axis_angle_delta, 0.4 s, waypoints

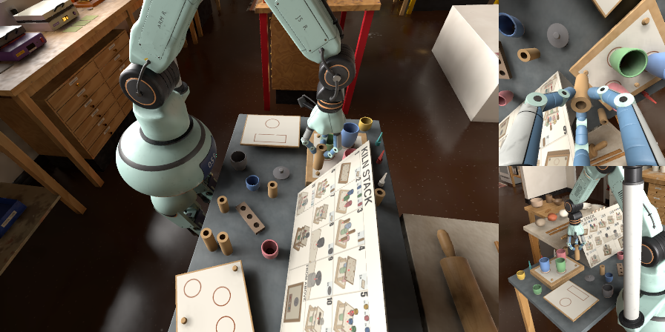R 453 -20 161, -1 0 -100, 96 30 -1, 24, tips 0 -19 146, 16 10 146, -19 10 146. Base. Camera 386 -554 705, -18 62 -76, 98 18 -9

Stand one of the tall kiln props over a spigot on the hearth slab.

position: 0.8 1.2 -3.1; rotation: 0.12 -0.22 0.97 2.5; gripper: 0.9; thumb: 0.0 0.7 -0.3; index: -1.0 -0.6 -0.5; middle: 1.0 -0.5 -0.4
base: 0.0 0.0 0.0
